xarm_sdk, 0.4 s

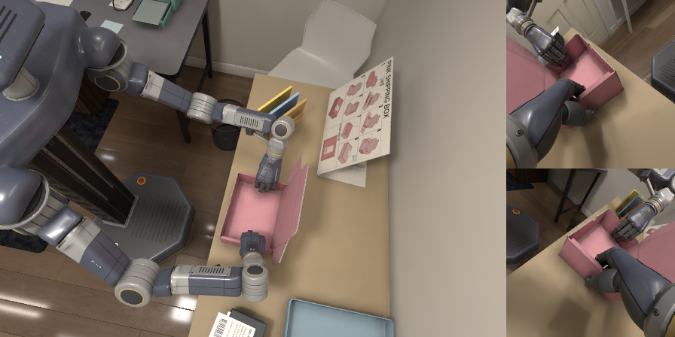R 575 -154 811, -1 -1 -100, -17 99 -1, 3, tips 16 48 123, 20 67 124, 4 65 123, -11 62 120, -28 68 109. L 583 100 804, -1 1 -100, 12 99 1, 4, tips 15 -48 121, 21 -66 124, 4 -66 123, -12 -65 121, -28 -69 109. Base. Camera 561 -302 1753, -2 42 -91, 98 19 7
right.set_servo_cartesian([575.4, -153.7, 811.3, -179.7, -0.6, -170.3])
right.set_gripper_position(27)
right.move_thumb(15.7, 47.9, 123.0)
right.move_index(20.2, 67.1, 124.3)
right.move_middle(4.5, 64.7, 122.6)
right.move_ring(-11.3, 62.0, 119.8)
right.move_little(-27.9, 68.2, 109.5)
left.set_servo_cartesian([582.6, 100.3, 804.2, 179.7, -0.7, 172.9])
left.set_gripper_position(31)
left.move_thumb(15.4, -47.6, 121.4)
left.move_index(20.8, -66.3, 124.1)
left.move_middle(4.5, -66.0, 122.5)
left.move_ring(-12.2, -65.3, 120.6)
left.move_little(-27.8, -68.9, 109.2)
base.move(0.0, 0.0, 0.0)

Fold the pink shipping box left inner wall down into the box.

right.set_servo_cartesian([569.2, -149.5, 814.2, -179.9, -0.1, -170.0])
right.set_gripper_position(2)
right.move_thumb(14.5, 77.7, 105.5)
right.move_index(20.2, 46.1, 116.3)
right.move_middle(4.5, 59.7, 120.6)
right.move_ring(-11.8, 59.9, 118.8)
right.move_little(-27.9, 67.4, 109.5)
left.set_servo_cartesian([576.5, 95.8, 809.0, 179.9, -0.1, 172.7])
left.set_gripper_position(0)
left.move_thumb(19.4, -74.1, 106.4)
left.move_index(20.2, -49.4, 118.3)
left.move_middle(4.7, -61.3, 120.7)
left.move_ring(-12.1, -63.8, 120.0)
left.move_little(-27.8, -69.8, 109.3)
base.move(-3.1, 0.0, 0.0)
